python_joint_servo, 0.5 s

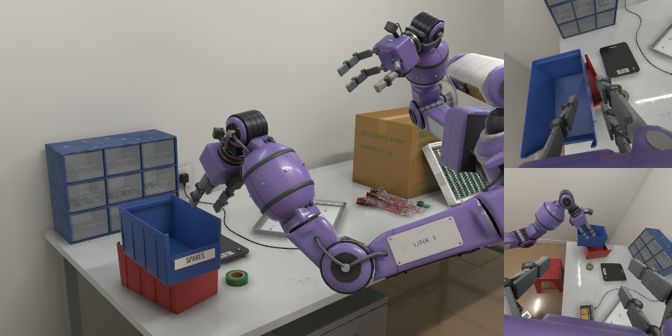R joints 36 93 66 131 -67 90 29, 407 -237 527, 71 42 -57, 53 -85 4, 128. L joints 91 23 -6 86 40 -99 172, 767 -23 283, 47 -44 -77, -71 -70 -3, 42. Torso joints 355. Camera 508 1139 687, 12 -96 -27, -99 -12 0
right.servo_j([0.626, 1.625, 1.158, 2.287, -1.175, 1.564, 0.507])
right.gripper.move(0.128)
left.servo_j([1.594, 0.394, -0.099, 1.493, 0.700, -1.724, 3.002])
left.gripper.move(0.042)
torso.move(0.355)

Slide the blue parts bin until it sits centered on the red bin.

right.servo_j([0.625, 1.625, 1.157, 2.287, -1.175, 1.563, 0.507])
left.servo_j([1.591, 0.372, -0.117, 1.435, 0.677, -1.665, 2.980])
